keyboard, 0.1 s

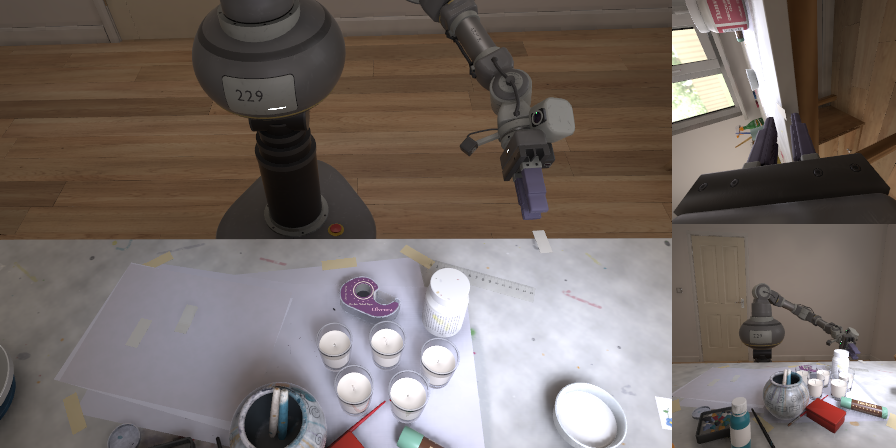R 295 622 541, 4 34 -94, -2 94 34, 22. Camera 637, -4 77 64, 100 5 0

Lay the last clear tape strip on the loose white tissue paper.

> f2 s7 x4
